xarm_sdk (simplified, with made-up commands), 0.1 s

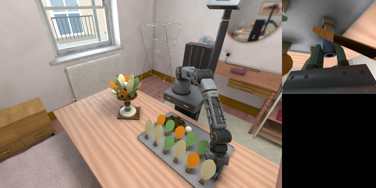R 531 466 857, 27 20 -94, -57 82 0, 32. Base. Camera 1068 467 1573, -61 -58 -54, -69 73 -1
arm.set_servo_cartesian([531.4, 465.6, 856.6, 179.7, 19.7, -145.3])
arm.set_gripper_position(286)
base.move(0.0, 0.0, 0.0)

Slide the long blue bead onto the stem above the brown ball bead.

arm.set_servo_cartesian([529.8, 466.0, 865.8, 179.7, 19.8, -145.3])
arm.set_gripper_position(236)
base.move(-0.2, 0.0, 0.0)
